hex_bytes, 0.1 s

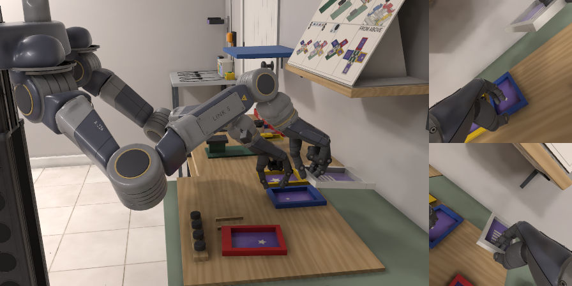R 203 350 866, 5 100 1, 99 -5 14, 7, tips 14 35 125, 24 56 126, 6 57 126, -11 43 56, -22 41 51. L 153 458 1054, 5 100 0, -99 5 -11, 27, tips 15 -26 124, 24 -68 125, 6 -68 125, -10 -40 66, -22 -39 60. Base. Camera 517, -1 31 95, 100 2 0

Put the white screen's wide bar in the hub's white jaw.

8008017FC800800800FFF800800800800800800800800800800800800800800800800801827800800800B8B800800800800800800800800800800800800800800800800800800
